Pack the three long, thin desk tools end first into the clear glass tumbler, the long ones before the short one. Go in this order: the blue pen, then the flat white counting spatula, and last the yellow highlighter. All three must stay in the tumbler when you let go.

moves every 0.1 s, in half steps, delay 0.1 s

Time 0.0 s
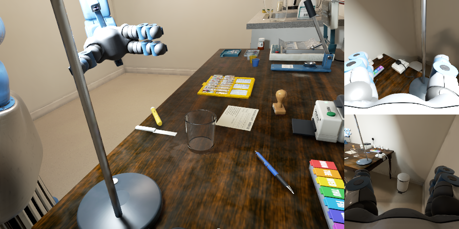C527 R321523232599507491491497400114t500428616i515570617m485570617e270458285 L475522346539507408409517463115t500572616i515429617m485429617e441442392

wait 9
L502498501503500500500i500501500m500501500
L507494505519498504500t500495500i500506500m500506500
L510490510537498507500t500488500i500512500m500512500
L516484519556498510500t500488500i500512500m500512500
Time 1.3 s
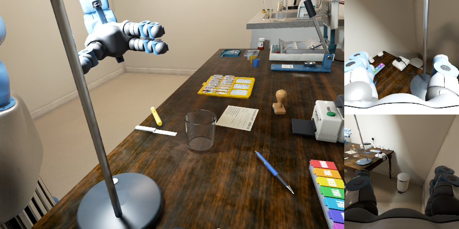C527 R321523232599507491491497400114t500428616i515570617m485570617e270458285 L477521347539521410408520465110t500568617i515435618m485435618e433436388

L525484530570498515500t500489499i500511499m500511499
L537488541578500518500t500490499i500511499m500511499
L550496550578504518500t500489500i500511500m500511500
L568508556570508512500t500488499i500512498m500512498
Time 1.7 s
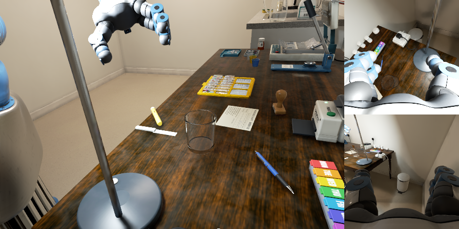C527 R320523232599507491491497400114t500428616i515570617m485570617e270458285 L484519356532570436405524479084t500555616i515448617m485448617e413427378

L580522554557512509500t500488497i500512496m500512496
L584538544538514505500t500488494i500512493m500512493
L585550533521514498500t500487492i500513493m500513493
L581560518506516492500t500488494i500512495m500512495
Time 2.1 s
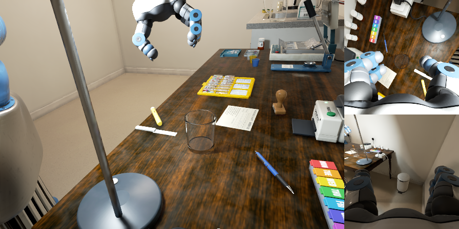C527 R321523232599507491491497400114t500428616i515570617m485570617e270458285 L505527366525587458404527498053t500539610i515463611m485463611e427432383

L577566505497514490500t500489497i500512498m500512498e586556541
L574570499492512490500t500489498i500511499m500511499e582564543
L572572492491512489500t500488500i500511500m500511500e577570540
L568576484491510489500t500497499i500502499m500502499e573574535
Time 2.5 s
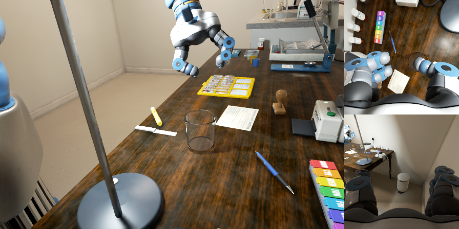C527 R321523232599507491491497400114t500428616i515570617m485570617e270459285 L520541366527584452406533505032t500528608i515474610m485474610e446446391

L567578478492508490500t500494497i500505498m500505498
L564578474491506491500t500496500i500503500m500503500
L561578472493506493500t500496498i500504499m500504499
L557574472495504494500t500500501i500501501m500501501
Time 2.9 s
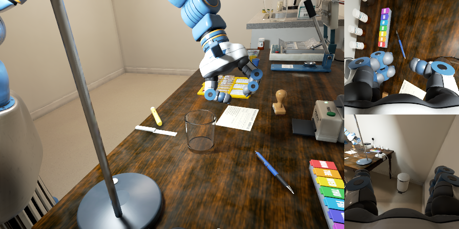C527 R321523232599507491491497400114t500428616i515570617m485570617e270458285 L537559360530579446409540508022t500523607i515478609m485478609e460464396

L550568471495502497500t500499499i500502499m500502499
L536554477497502498500t500495498i500504498m500504498
L523538482t500500501i500501500m500501500
L510518490t500498499i500502499m500502499
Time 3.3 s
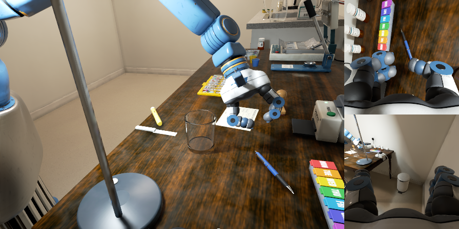C527 R321523232599507491491497400114t500428616i515570617m485570617e270458285 L544570356531577444410542508019t500521606i515480608m485480608e468478394

Lt500502502i500499501m500499501
Li500499501m500499501
hold
L500504500
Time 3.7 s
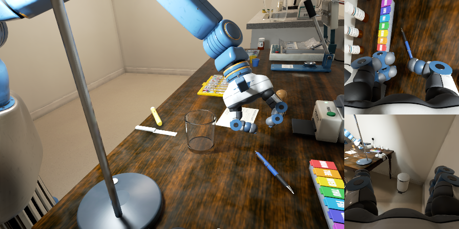C527 R321523232599507491491497400114t500428616i515570617m485570617e270458285 L544570355531577444410542508021t500522608i515479609m485479609e468479394

L499524494498502499500
L499544487498504499500
L500556483500504500500
L501558481500504500500
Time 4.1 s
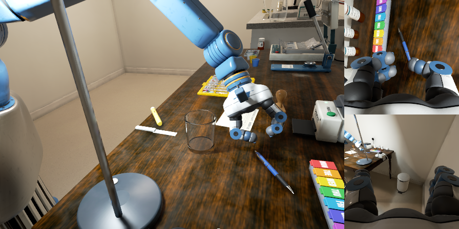C527 R321523232599507491491497400114t500428616i515570617m485570617e270458285 L544580352529577443410542510021t500523608i515479609m485479609e471486394

L502550487500504500500
L503536492
L503528492
L503526492
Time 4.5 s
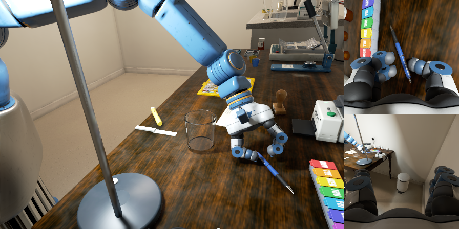C527 R321523232599507491491497400114t500428616i515570617m485570617e270458285 L545587350529577443410542512020t500522607i515479609m485479609e473494392

L502516497
hold
hold
Lt500503503
Lt500500502i500502500m500502500
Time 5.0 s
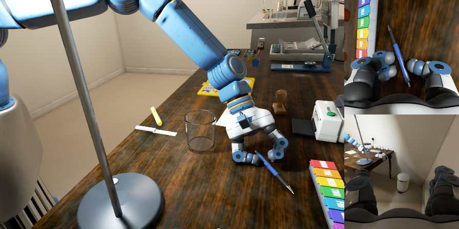C527 R320523232599507491491497400114t500428616i515570617m485570617e270458285 L545588350528577443410542512018t500520606i515479609m485479609e473495392

L502506501t500498502i500505500m500505500
Lt500497502
Lt500497502i500505500m500505500
L500506500t500497501i500505500m500505500
L500508500t500497501i500505501m500505501
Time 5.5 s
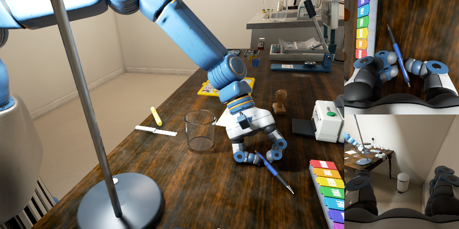C527 R320523232599507491491497400114t500428616i515570617m485570617e270458285 L545588350528577443410542512010t500516607i515484609m485484609e473495392

Lt500496501i500506503m500506503
Lt500497501i500506502m500506502
L503506500t500496501i500507500m500507500
Lt500500499i500502499m499501500
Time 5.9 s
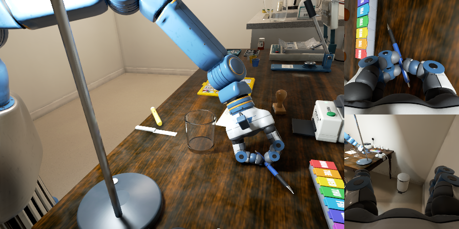C527 R320523232599507491491497400114t500428616i515570617m485570617e270458285 L545588350529577443410543512000t500512608i515490612m486489611e473495392

Lt500498498i500502497m499501498
Lt500497497i500502497m499503497
Lt500496497m499504497
Li500502499
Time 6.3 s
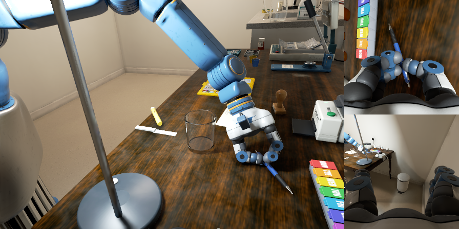C527 R320523232599507491491497400114t500428616i515570617m485570617e270458285 L545588350529577443410543512000t500511607i515492609m485489611e473495392

hold
L500502500
L499494502
L500482500
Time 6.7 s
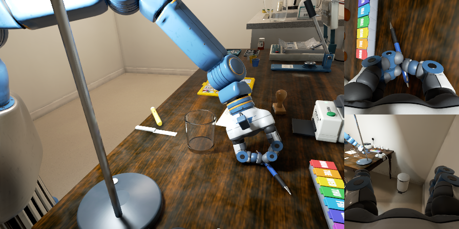C527 R321523232599507491491497400114t500428616i515570617m485570617e270458285 L545588350529577443410542512000t500511606i515494609m484489611e473495392

L500470500t500498499m501505498
L497462500i500500501m501502500
L499460502m500501500
L500464500i500501500m500501500
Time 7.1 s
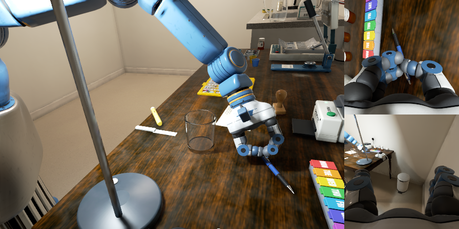C527 R321523232599507491491497400114t500428616i515570617m485570617e270458285 L545582350529577443410542512000t500509605i515494609m485493609e472488392

L502470501t500499500m500502500
L500482500
Lt500499499i500501500
Lt500499499
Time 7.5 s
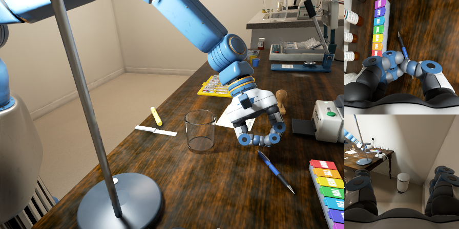C527 R321523232599507491491497400114t500428616i515570617m485570617e270458285 L545576350529577443410542512000t500509605i515494609m485494610e471485392

Lt500498499i500502499m500502499
Li500502499
L502508504500502500500t500502501i500498500m500498500
L503516507500504500500t500509502i500491501m500491501
L503520507500504500500t500513503i500487501m500487501
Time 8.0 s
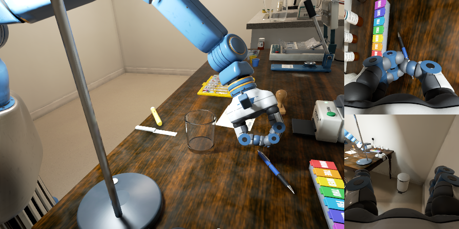C527 R321523232599507491491497400114t500428616i515570617m485570617e270458285 L545578350528577442410542513000t500509606i515494609m485494609e472487392

L504520505500504500500t500513502i500486500m500486500
L502520504500504500500
L502522504
L504522501500502500500t500502500
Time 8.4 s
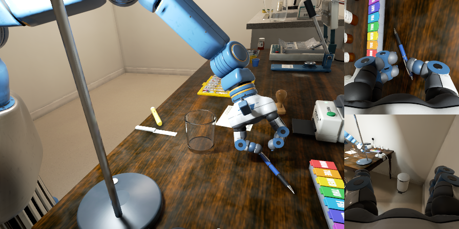C527 R321523232599507491491497400114t500428616i515570617m485570617e270458285 L546582351526577442411542515017t500521608i515482609m485481609e473492392

L504522498
L503520495
L502518494t500497500i500503500m500503500
L502510497t500495500i500505500m500505500
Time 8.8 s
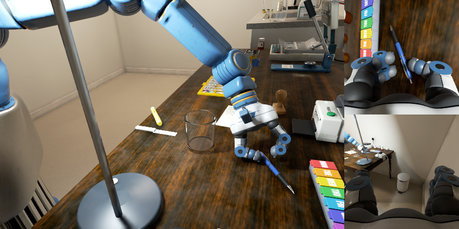C527 R321523232599507491491497400114t500428616i515570617m485570617e270458285 L547587351526577441411542516021t500522608i515479609m485479609e474497391

L500506500
L500508500t500496501i500505500m500505500
L500508500t500496500i500506500m500506500
Lt500496501i500506502m500506502
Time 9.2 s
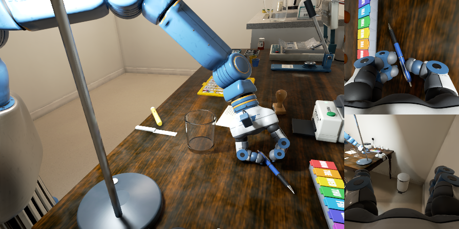C527 R320523232599507491491497400114t500428616i515570617m485570617e270458285 L547588351526577441411542516009t500516607i515485610m485485610e474498391

L501508498t500496501i500507502m500507502
Lt500496501i500507501m500507501
Lt500496500i500506499
Lt500500499i500501499m499501499
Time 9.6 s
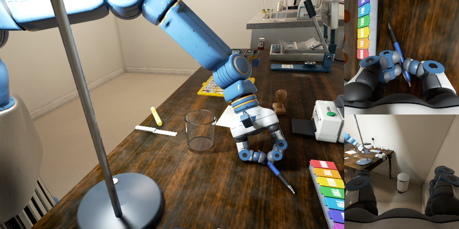C527 R320523232599507491491497400114t500428616i515570617m485570617e270458285 L547588351527577442411543516000t500512608i515491612m486490612e474498391

Lt500499498i500501498m499501498
Lt500497497i500501498m499503497
L497508498t500496497i500502498
Li500502499
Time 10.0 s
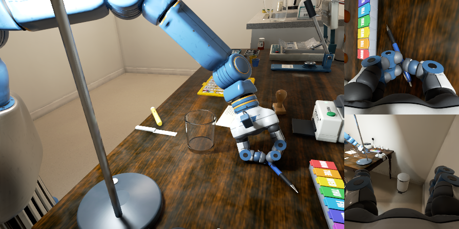C527 R321523232599507491491497400114t500428616i515570617m485570617e270458285 L547588351527577442411543516000t500512607i515493610m486489611e474498391

Lm499505498
hold
hold
L497500498
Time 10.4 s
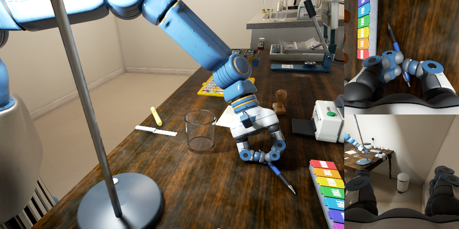C527 R320523232599507491491497400114t500428616i515570617m485570617e270458285 L547588351527577442411543516000t500511607i515494609m486489611e474498391

L497494498
L498486499i500501500
L500478500t500498499i500500501m501504498
L500468500t500499500i500498502m502503499
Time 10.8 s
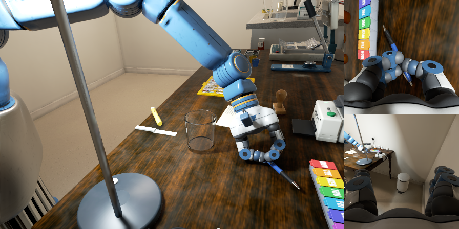C527 R321523232599507491491497400114t500428616i515570617m485570617e270458285 L547586350526577442411542516000t500511607i515494609m484490611e473495391

L500460500
L500458500i500499501m502503499
L500462503t500498499
L500478500
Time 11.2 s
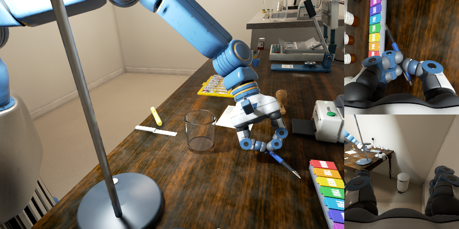C527 R321523232599507491491497400114t500428616i515570617m485570617e270458285 L547578350526577441411542516000t500512608i515493611m485491612e472488391

L500494500
hold
hold
L493476507505506489500
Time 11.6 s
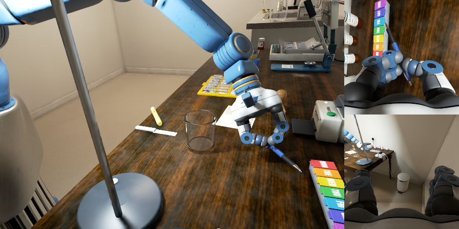C527 R321523232599507491491497400114t500428616i515570617m485570617e270458285 L547576350526577442411543517000t500511608i515493611m485491612e472488391

L485452514512512476500
L476432524521520463500
L465424532531526453500
L459420537540530450500
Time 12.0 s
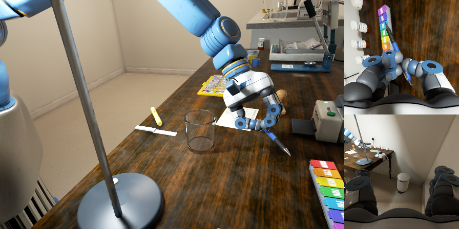C527 R321523232599507491491497400114t500428616i515570617m485570617e270458285 L542563355539577449428560536000t500511608i515493611m485491612e464471397

L456424542547534450500
L453432543555536453500
L452440544559534458500t500497498i500501499m501504498
L451446546563534466500i500502499
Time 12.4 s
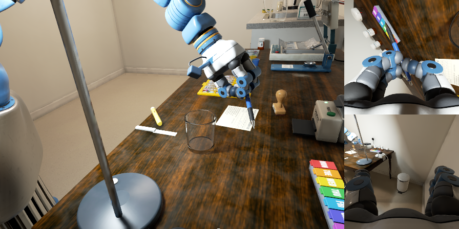C527 R321523232599507491491497400114t500428616i515570617m485570617e270458285 L532547365556577469464556575000t500511608i515493611m485491612e449452400

L449454548566534473500t500496497
L448466549565532480500i500502499m501505497
L451478549564530486500i500502499
L459494544549522493500t500495497
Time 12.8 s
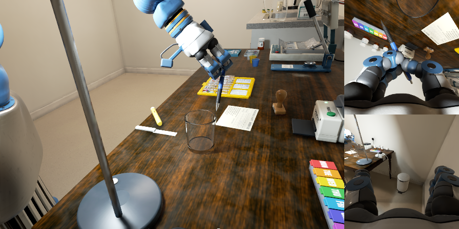C527 R321523232599507491491497400114t500428616i515570617m485570617e270458285 L519539376564577495495511599000t500511608i515495610m485491612e437439388

L467506536531514497500i500502498m502506496
L481510521517506500500i500501499m502505496
Lt500497498i500499500m502504497
Lt500498499i500499501
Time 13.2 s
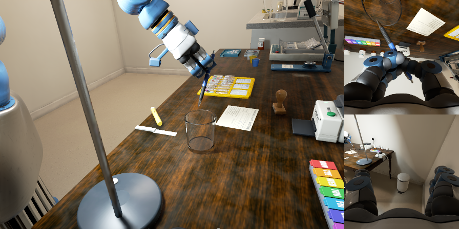C527 R321523232599507491491497400114t500428616i515570617m485570617e270458285 L516541379564576501500500600000t500510608i515496609m485491612e435437385

hold
hold
L503502500502506497500
L503504495507516493500
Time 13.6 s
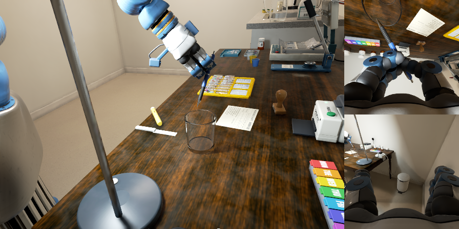C527 R321523232599507491491497400114t500428616i515570617m485570617e270458285 L516541379565576500501499600000t500511608i515495610m485491612e436437386

L505508493511524491500
L506508492515528489500
L509510491516528487500
L507516490514526488500
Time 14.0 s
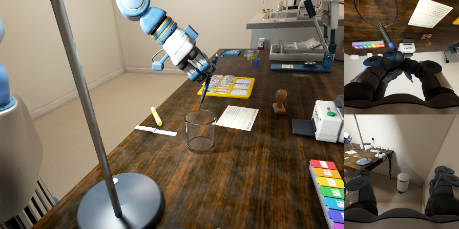C527 R321523232599507491491497400114t500428616i515570617m485570617e270458285 L518543377571570494523486596000t500510608i515495610m485491612e438439388

L500536493509516491500e528528527
L495554494502508497500
L493562495
L493560495
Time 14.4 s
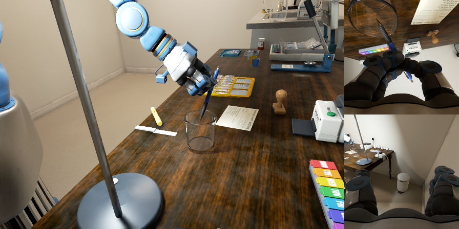C527 R321523232599507491491497400114t500428616i515570617m485570617e270458285 L517555376572568491528483595000t500510608i515495610m485491612e446447394

L492556497
L492548497m502503498
L496528499t500499500m501501500
Lt500501500m500499500
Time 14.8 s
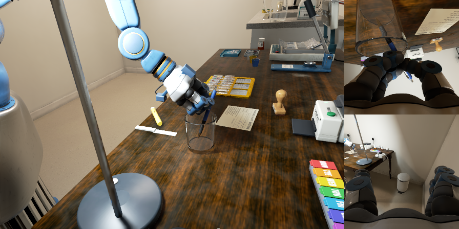C527 R321523232599507491491497400114t500428616i515570617m485570617e270458285 L516564375572568491528483595000t500511609i515495610m485491612e452454396

Lt500502500i500499501m500498499
Lt500503499i500498501m500496497
L500500500t500503500i500497502m500495499
Lt500506500i500490499m500492500
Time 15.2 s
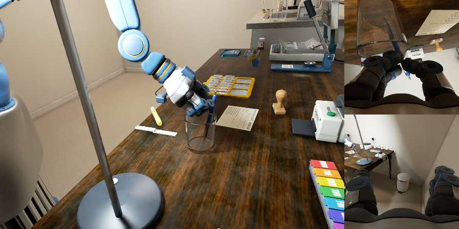C527 R321523232599507491491497400114t500428616i515570617m485570617e270458285 L516563375572568491528483595000t500513608i515493611m485488610e452454396

Lt500508500i500488500m500490500
Li500489500m500494499
Li500492500m500496499
Li500495499
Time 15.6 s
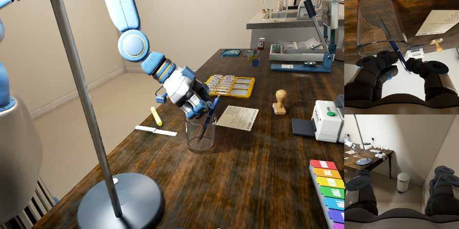C527 R321523232599507491491497400114t500428616i515570617m485570617e270458285 L516563375572568491528483595015t500520608i515483611m485481610e452454396

hold
hold
hold
hold
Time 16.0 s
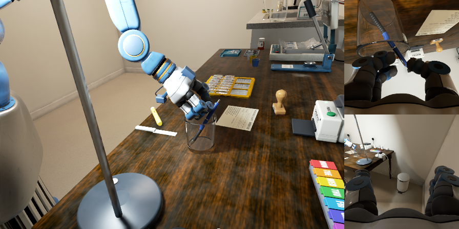C527 R321523232599507491491497400114t500428616i515570617m485570617e270458285 L516563375572568491528483595018t500521608i515480609m485481609e452454396

hold
R500496500 L500496500
R500488500e500488500 L500488500e500490503
R500476500e500476500 L500476500e502478504
R499464502e500464500 L500464500e502466501
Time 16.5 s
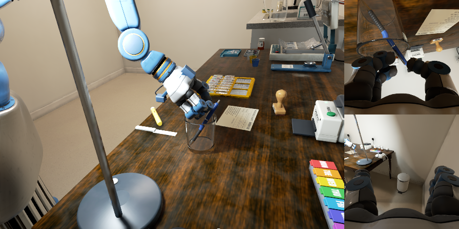C527 R321520232599507491491497400114t500428616i515570617m485570617e271456285 L516560375572568491528483595018t500521608i515480609m485481609e452452396

R499454502e500456503 L500454500e498456496
R500448500e502452504 L500448500e493450495
R500454500e500456503 L499454502e497454498
R500458500e500460500 L499460502e500460500
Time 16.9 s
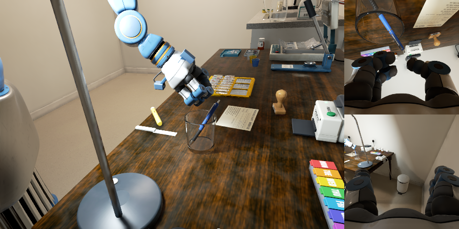C527 R321509232599507491491497400114t500428616i515570617m485570617e271446286 L515550375572568491528483595018t500521608i515480609m485481609e451441396

R500460500e500460500 L500460500e502462501
R500458500e500458500 L500458500e500458500
R499458502e500458500 L500458500e500460500
R499460502e500460500 L500458500e500460500
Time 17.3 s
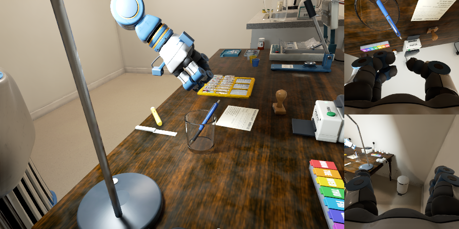C527 R321501232599507491491497400114t500428616i515570617m485570617e271437286 L515542375572568491528483595018t500521608i515480609m485481609e451432396

R500460500e500460500 L500460500e502462501
R500458500e500460500 L500460500e500460500
R500462500e500462500 L500462500e503462500
R500470500e498466496 L500468500e506468502
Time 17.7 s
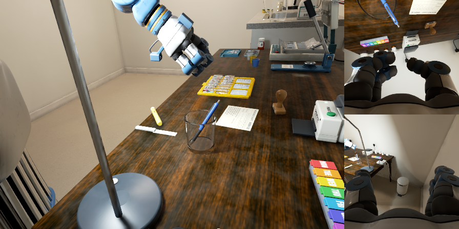C527 R321492232599507491491497400114t500428616i515570617m485570617e271428286 L515533375572568491528483595018t500521608i515480609m485481609e451423396

R500480500e497476493 L500480500e509480504
Le505492503
hold
hold
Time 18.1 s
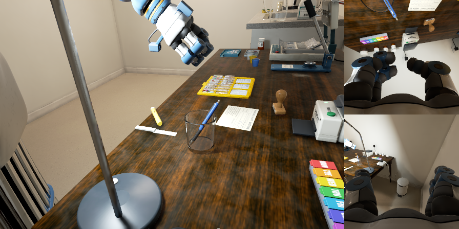C527 R321489232599507491491497400114t500428616i515570617m485570617e270425285 L516530375572568491528483595018t500521608i515480609m485481609e453421397

L499496502501500498500
hold
L493498503497498500500t500503500i500498500m500497500
L475494512490492500500
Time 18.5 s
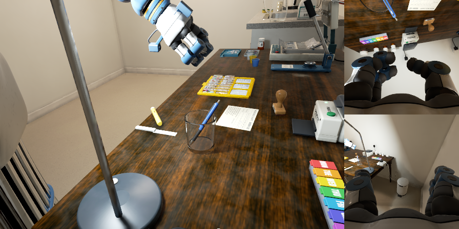C527 R321489232599507491491497400114t500428616i515570617m485570617e270425285 L515530375573568491527483595018t500521608i515480609m485480609e452421397

L451494524478482497500i500498500
L430506541460468491500
L420520551442456489500
L422532555432454489500e504554571
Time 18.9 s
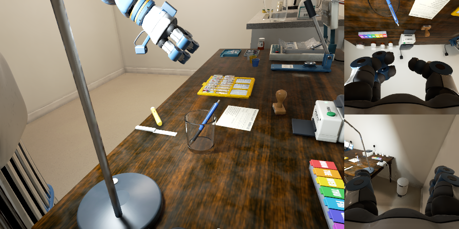C527 R320489232599507491491497400114t500428616i515570617m485570617e270425285 L503530382577563490509505599023t500523608i515478609m485478609e449423407

L426542553428454491500e516566560
L431550549426456497500e519576553
L434554549427456503500e518578544
L438558547428456508500e517576534
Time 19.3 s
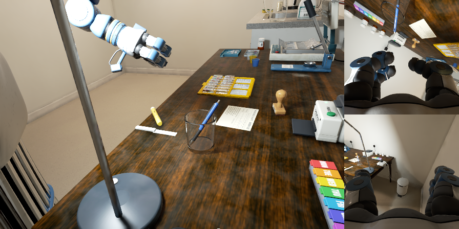C527 R321489232599507491491497400114t500428616i515570617m485570617e270425285 L487540393584553487478556580023t500524608i515478609m485478610e452439418

L440560543429456514500e518572523
L444560538431454518500e510564524
L449560535433454522500e504556522
L449560530434452527500e504550512
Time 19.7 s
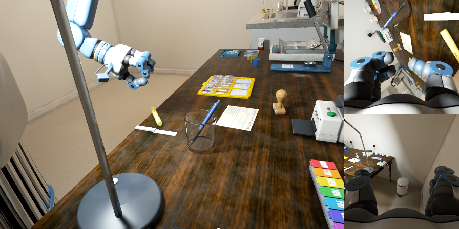C527 R321489232599507491491497400114t500428616i515570617m485570617e270425285 L473555403582555487448583522023t500524608i515478609m485478610e455453424

L452558523439450531500e503534510
L458556514444446534500e496524512
L460554504447444536500e504520501
L465548490452444537500e506514495
